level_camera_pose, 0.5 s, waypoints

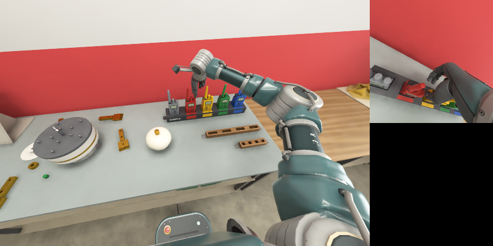R 55 417 560, 3 100 -8, 0 8 100, 25, tips 15 27 124, 23 67 126, 6 66 125, -10 40 64, -22 39 59. Base. Head -9 50. Camera 1376, 0 77 64, 100 0 0
R514604390503600492500508600025t500500500i500500500m500500500r500500500l500500500 B500500500 E500500

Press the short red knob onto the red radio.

R514609390504600491500509600025r500500501l501500499
